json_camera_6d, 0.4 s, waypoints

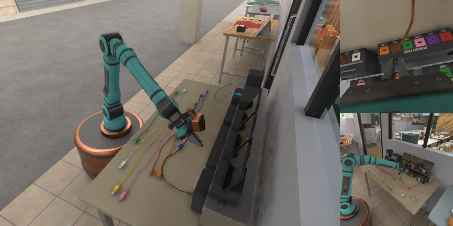R 135 140 945, 66 73 17, 42 -54 73, 11. Camera 783, 1 -80 -60
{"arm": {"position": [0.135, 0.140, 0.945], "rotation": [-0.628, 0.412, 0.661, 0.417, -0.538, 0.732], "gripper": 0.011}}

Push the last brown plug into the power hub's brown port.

{"arm": {"position": [0.148, 0.188, 0.974], "rotation": [-0.628, 0.410, 0.661, 0.425, -0.530, 0.734], "gripper": 0.000}}
